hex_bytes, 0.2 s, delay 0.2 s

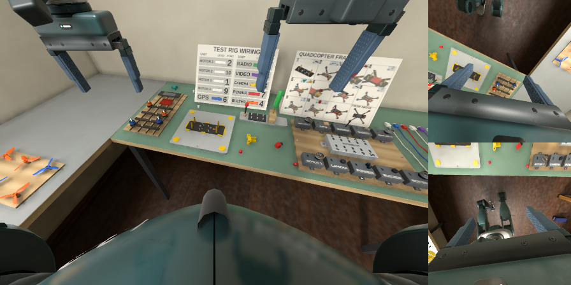R 134 101 218, 0 100 0, 100 0 0, 110. L -229 149 305, 0 100 0, -100 0 0, 110. Base. Head 0 48. Camera 477, 0 74 67, 100 0 0

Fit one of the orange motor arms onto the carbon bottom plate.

800800800800800800000800800800800800800000AAF8BB7DB800800
